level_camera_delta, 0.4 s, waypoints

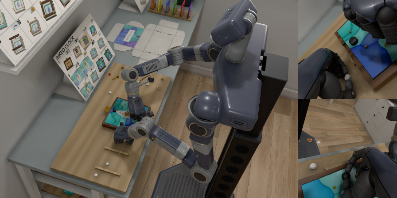R 29 1278 1023, -1 100 -1, 37 0 -93, 5, tips 16 32 106, 21 60 108, 7 45 63, -10 43 56, -22 42 51. L -40 1310 907, 0 100 0, 88 0 -47, 5, tips 17 -31 107, 18 -60 108, 6 -43 74, -10 -40 66, -21 -39 60. Base. Camera 1330, 5 74 67, 100 -6 0

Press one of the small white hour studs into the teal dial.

R500510500501500500495t502511495i500486492m500500500r500500501l501500500 L499500500500500500495t501496498i502506498m500500499r500500499l501500500 B500500500
